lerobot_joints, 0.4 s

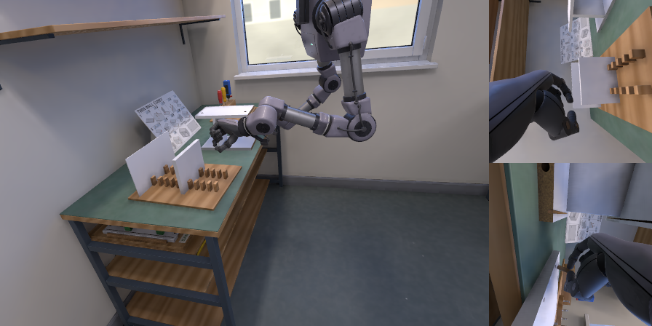R joints -28 11 81 -101 -40 70, 320 -428 842, 21 -85 -48, 97 11 23, 0, tips 15 38 108, 22 54 109, 5 44 63, -12 42 56, -28 40 52. L joints -15 9 128 34 -45 -81, 480 245 1026, 80 20 -57, -38 90 -21, 6, tips 16 -31 108, 22 -62 110, 5 -43 74, -11 -40 66, -27 -38 59. Torso joints 577. Base. Camera 335 1125 1417, 4 -88 -47, -99 1 -11
{"right_j1.pos": -27.7, "right_j2.pos": 11.3, "right_j3.pos": 81.2, "right_j4.pos": -101.4, "right_j5.pos": -39.5, "right_j6.pos": 69.8, "right_grip.pos": 0, "right_thumb_x.pos": 15.2, "right_thumb_y.pos": 37.7, "right_thumb_z.pos": 108.3, "right_index_x.pos": 21.5, "right_index_y.pos": 54.5, "right_index_z.pos": 109.4, "right_middle_x.pos": 5.0, "right_middle_y.pos": 44.5, "right_middle_z.pos": 62.6, "right_ring_x.pos": -11.7, "right_ring_y.pos": 42.1, "right_ring_z.pos": 55.7, "right_little_x.pos": -27.6, "right_little_y.pos": 39.7, "right_little_z.pos": 51.5, "left_j1.pos": -15.2, "left_j2.pos": 8.8, "left_j3.pos": 127.6, "left_j4.pos": 33.7, "left_j5.pos": -44.8, "left_j6.pos": -81.1, "left_grip.pos": 7, "left_thumb_x.pos": 16.0, "left_thumb_y.pos": -31.3, "left_thumb_z.pos": 108.4, "left_index_x.pos": 22.2, "left_index_y.pos": -62.0, "left_index_z.pos": 109.8, "left_middle_x.pos": 5.0, "left_middle_y.pos": -43.5, "left_middle_z.pos": 74.1, "left_ring_x.pos": -11.3, "left_ring_y.pos": -40.2, "left_ring_z.pos": 66.0, "left_little_x.pos": -27.1, "left_little_y.pos": -37.8, "left_little_z.pos": 59.3, "t1.pos": 576.7, "forward.pos": 0.0, "left.pos": 0.0, "turn_left.pos": 0.0}

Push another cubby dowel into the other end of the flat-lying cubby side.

{"right_j1.pos": -27.2, "right_j2.pos": 11.2, "right_j3.pos": 79.8, "right_j4.pos": -102.8, "right_j5.pos": -39.6, "right_j6.pos": 71.5, "right_grip.pos": 0, "right_thumb_x.pos": 16.1, "right_thumb_y.pos": 44.8, "right_thumb_z.pos": 103.9, "right_index_x.pos": 20.5, "right_index_y.pos": 47.5, "right_index_z.pos": 105.1, "right_middle_x.pos": 5.0, "right_middle_y.pos": 44.5, "right_middle_z.pos": 62.5, "right_ring_x.pos": -11.6, "right_ring_y.pos": 42.1, "right_ring_z.pos": 55.6, "right_little_x.pos": -27.4, "right_little_y.pos": 39.8, "right_little_z.pos": 51.4, "left_j1.pos": -15.2, "left_j2.pos": 8.8, "left_j3.pos": 127.6, "left_j4.pos": 33.7, "left_j5.pos": -44.8, "left_j6.pos": -81.1, "left_grip.pos": 7, "left_thumb_x.pos": 16.1, "left_thumb_y.pos": -30.8, "left_thumb_z.pos": 108.4, "left_index_x.pos": 22.3, "left_index_y.pos": -62.1, "left_index_z.pos": 110.2, "left_middle_x.pos": 5.0, "left_middle_y.pos": -43.5, "left_middle_z.pos": 74.2, "left_ring_x.pos": -11.4, "left_ring_y.pos": -40.1, "left_ring_z.pos": 65.7, "left_little_x.pos": -27.1, "left_little_y.pos": -37.7, "left_little_z.pos": 59.4, "t1.pos": 576.7, "forward.pos": 0.1, "left.pos": -0.2, "turn_left.pos": 0.0}
